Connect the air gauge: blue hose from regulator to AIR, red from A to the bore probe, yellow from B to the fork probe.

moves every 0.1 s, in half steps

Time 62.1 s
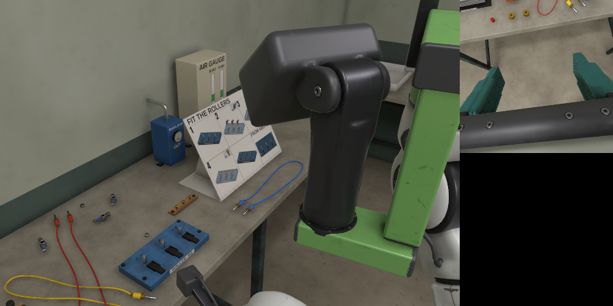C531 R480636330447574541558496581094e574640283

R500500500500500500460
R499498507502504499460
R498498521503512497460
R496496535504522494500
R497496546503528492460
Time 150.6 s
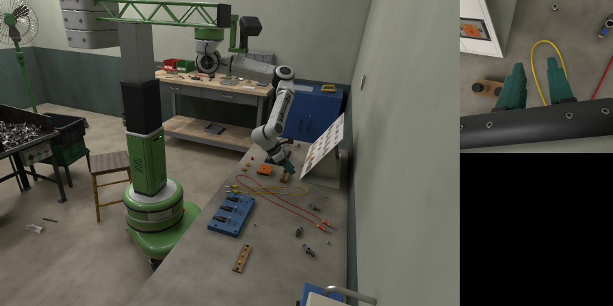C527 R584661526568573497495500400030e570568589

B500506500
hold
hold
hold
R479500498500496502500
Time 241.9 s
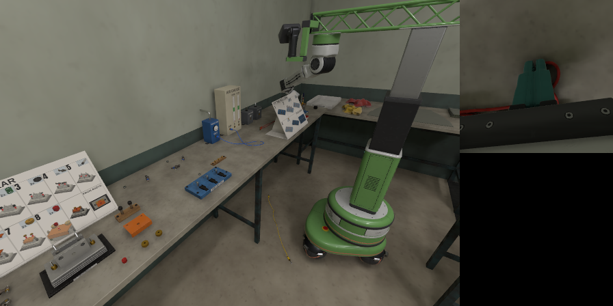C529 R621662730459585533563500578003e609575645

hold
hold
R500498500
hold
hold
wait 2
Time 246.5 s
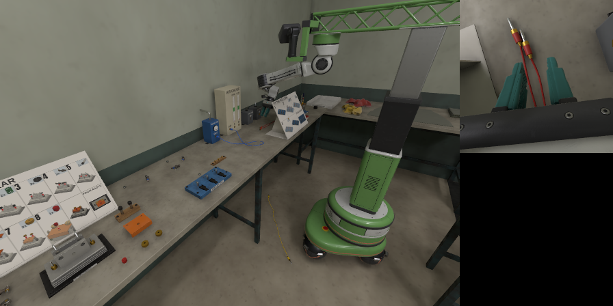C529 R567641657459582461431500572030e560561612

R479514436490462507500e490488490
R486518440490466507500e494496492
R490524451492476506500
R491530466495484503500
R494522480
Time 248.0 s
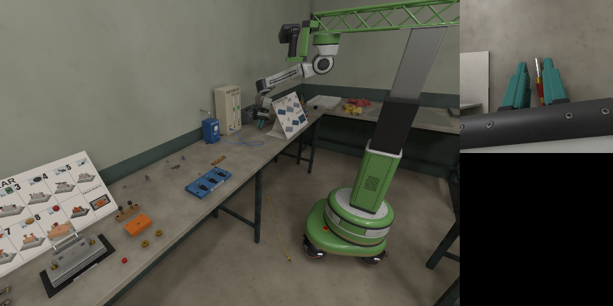C529 R556659633466577446416500554021e557567598

R495524491
R502514504e507504512
R510506515
R513500520
R514500522
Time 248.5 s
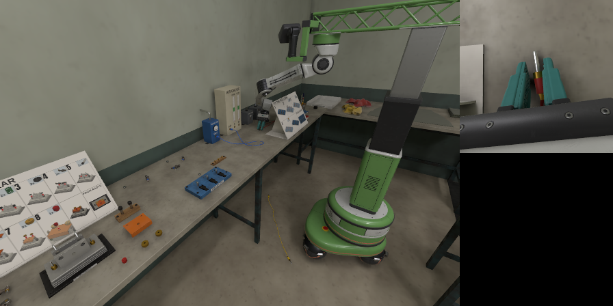C529 R557661635466577446416500554021e558569601

R514498522
R513498520
R508498511
R505500504
hold
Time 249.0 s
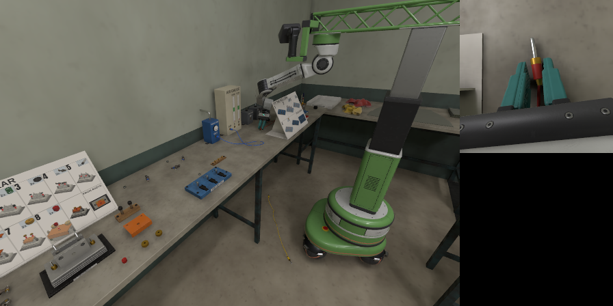C529 R559661638466577446416500554021e560569604

R500500500500500500479
hold
hold
hold
hold
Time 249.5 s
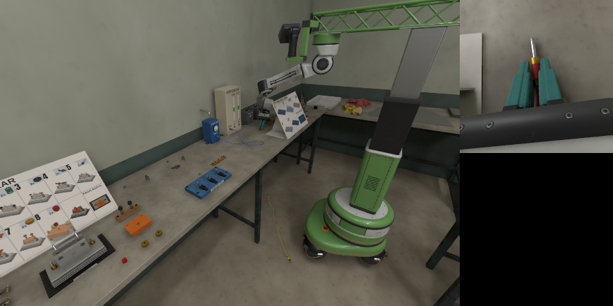C529 R559661638466577446416500554013e560569604

hold
hold
hold
R496478497499504498500
R493460495496510497500
R484456491494518494500
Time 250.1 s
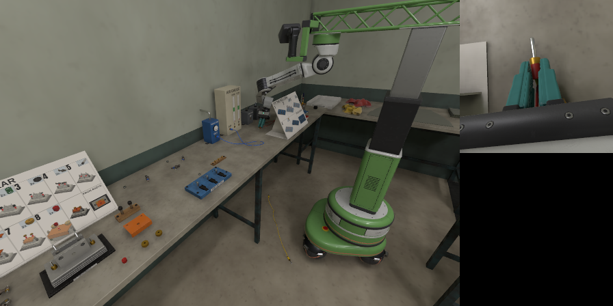C529 R558656638464577447419502558013e559567603

R476466485491526491500
R470474482489532488500
R473482483489534488500
R473486483487534489500e485468490
R470486482486534491500
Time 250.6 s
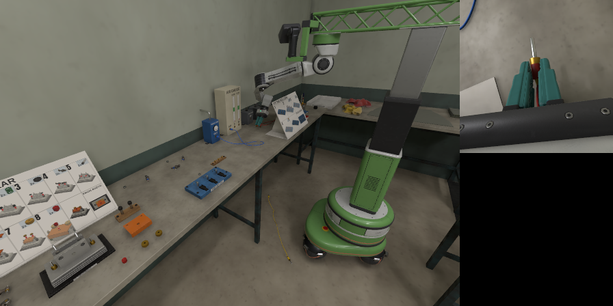C529 R551651633457576451439516578013e554559599

R470488482486534491500
R470490482486534491500
R469488485485534492500
R471488484486534494500
R471488484486532494500
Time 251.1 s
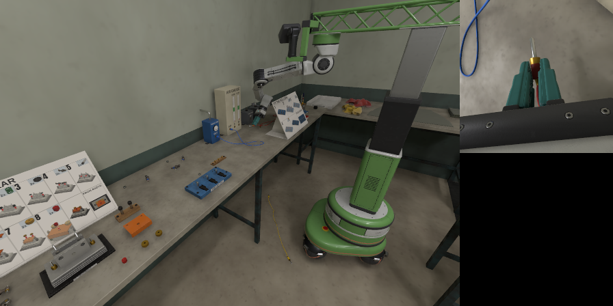C529 R543648629448573456467530589013e551552596

R468488483484532495500
R467488486485534497500
R467486486485534497500
R467486488484534500500
R463486490484534500500e493488483
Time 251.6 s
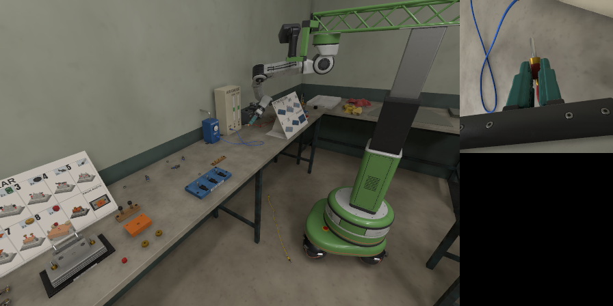C529 R534645625437568463496544590013e549545594

R460488494485534501500e491496471
R459490495485534501500e491500466
R464494497486536503500e492504464
R470496495488536504500e492506459
R474498494491536505500e492502459
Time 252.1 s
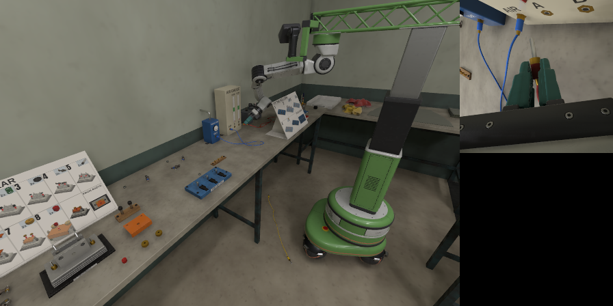C529 R526643624427564475519554582013e547546586

R476498493493536504500e493500456
R477500492493536504500e493500454
R480502492494536506500e495504453
R481508494494536506500e497508452
R482512496494534506500e500514453
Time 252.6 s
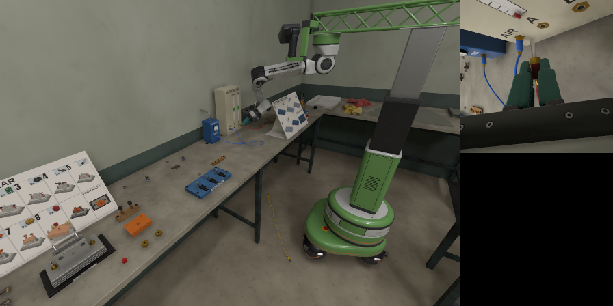C529 R519644622419559498543561566013e546546574

R486520496496524505500e503526455
R490526498497516504500e506536460
R496520500
hold
hold
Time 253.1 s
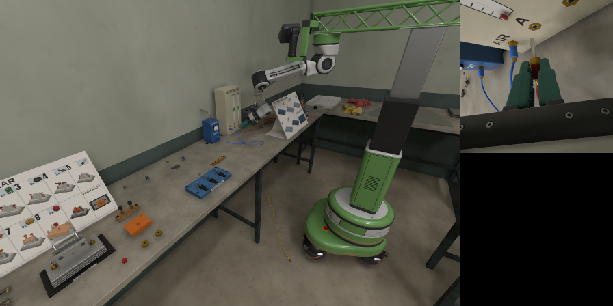C529 R518649622418557505548563561013e546552567

hold
R494504506498498496500
R489508513496496493500
R488508516496494493500
R488506516
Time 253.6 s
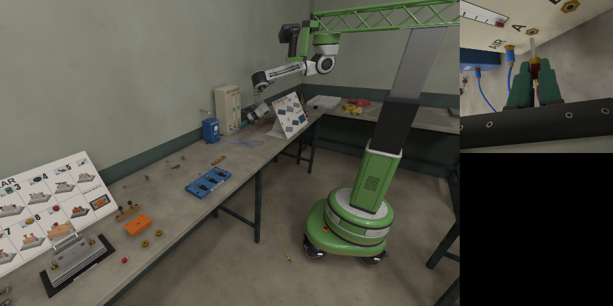C529 R515650624420561501549563561013e547553569

R488502511499498498500
R487500509
R484498513
R483498516
R478498518
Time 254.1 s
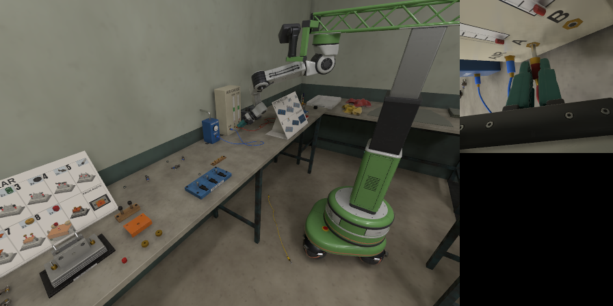C529 R512650627421561500549563561013e547553571

R480498518
R475498520
R473498521
R474496523
R477496521
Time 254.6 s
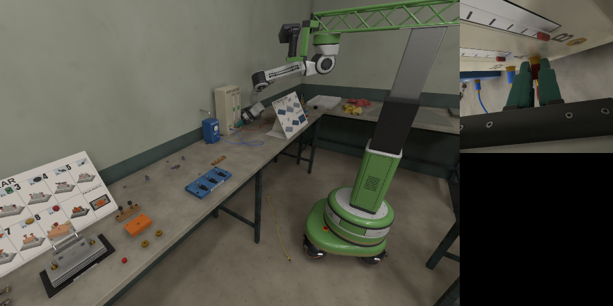C529 R508651630422562499549563561013e547553574

R485496515502504504500
hold
R493494508
R499494503
R504494500
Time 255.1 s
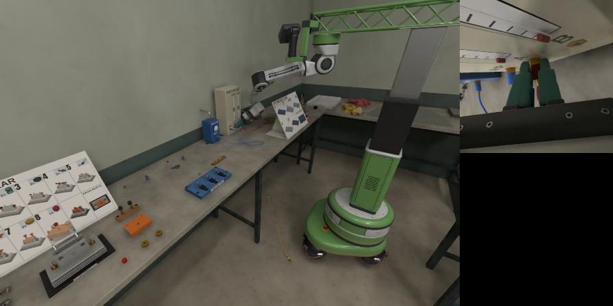C529 R508651630421562500549563561013e547553574

R506496499
R508496498
hold
hold
hold
